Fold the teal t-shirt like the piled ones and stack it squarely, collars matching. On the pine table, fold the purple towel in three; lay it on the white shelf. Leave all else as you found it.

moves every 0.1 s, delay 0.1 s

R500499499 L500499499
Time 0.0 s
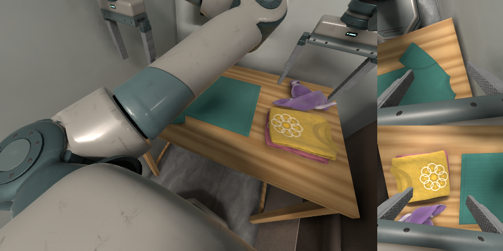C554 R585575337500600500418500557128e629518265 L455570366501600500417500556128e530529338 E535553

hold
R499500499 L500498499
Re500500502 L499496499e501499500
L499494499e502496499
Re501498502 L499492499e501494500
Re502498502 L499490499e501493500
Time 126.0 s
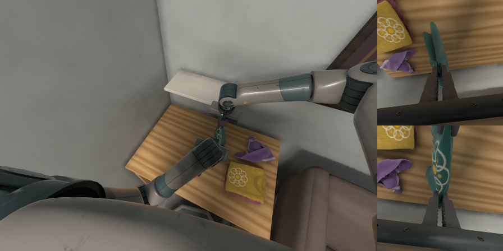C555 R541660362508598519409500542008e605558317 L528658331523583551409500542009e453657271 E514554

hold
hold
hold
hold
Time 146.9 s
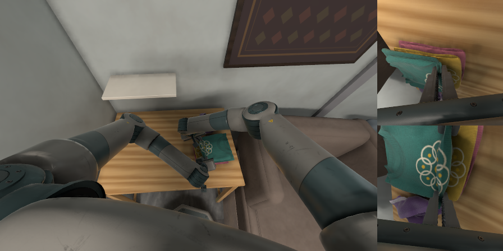C555 R516705366533591526408537486008e557594319 L523704334522577560408537486008e439622331 E514554

hold
hold
R501499499 L502499499
hold
hold
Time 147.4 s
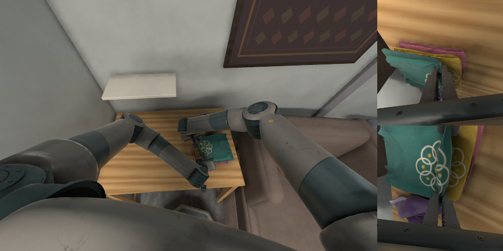C555 R516705366533591526408537486008e557594320 L523704334522577560408537486008e439622331 E514554

R501499499
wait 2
R498501497 L498501497
R496503495e498510496 L495502495
R494503494e497513495 L493503494
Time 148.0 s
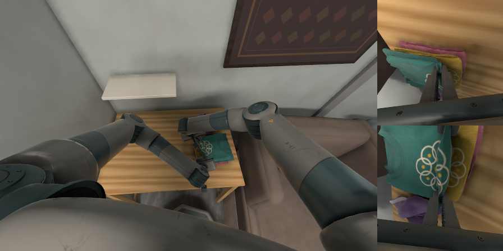C555 R516705366533591526408537486008e557594320 L523704334522577560408537486008e439622331 E514554

R494502494500500500510e499514494 L493502495500500500510
R494500496500500501500 L495500496500500501500
R495499497500500502505 L495499497500500502504
R496499498500500503500 L496499497500500503500
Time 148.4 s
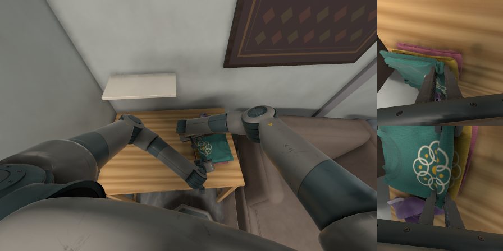C555 R514706365532591526408537486024e557597318 L521705333522577560408537486023e437623331 E514554

R495499498500500504505 L495499498500500504505
R494499498500500504500 L495499498500500504500
R493499498499500504500 L494499498499500505500
R492499497499500505500 L492499498499500505500
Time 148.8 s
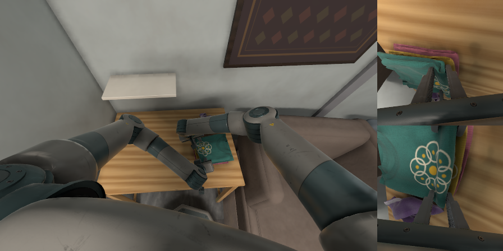C555 R512706364529592526407533486028e558597318 L519705332519578560407533486028e438623331 E514554

R491499497499500505500 L490499498499500505500
R489499497500500505500 L489499498500500505500e500496504
R488499497500500505500 L487499497500500505500e500496504
R486499496499500505500 L486499497499500505500
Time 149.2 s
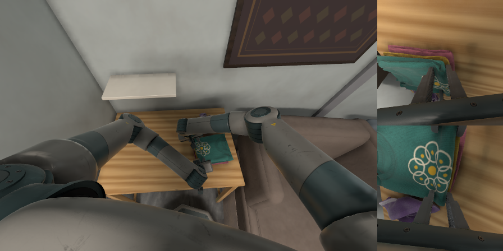C555 R509706364524594525405528485028e559597318 L516704332515580559405528486028e437622331 E514554

R486499496499500505500 L485499496499500505500
R484499496499500505500 L484500496499500505500
R484499496500500505500 L483500496500499505500
R483499497500500505500 L483500496500499505500
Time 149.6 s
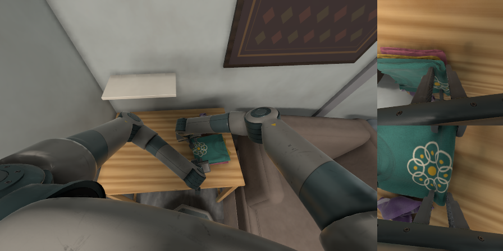C555 R504706363519595524404523485028e559598318 L511704331510581558404523486028e436621332 E514554

R484498497500500505500 L484499496499500505500e496496502
R486496497499500505500 L486496497499500505500e497494504
R488493497499500505500 L488493498499500505500e498493505
R490488497499500505500 L490489498500500505500e499494505
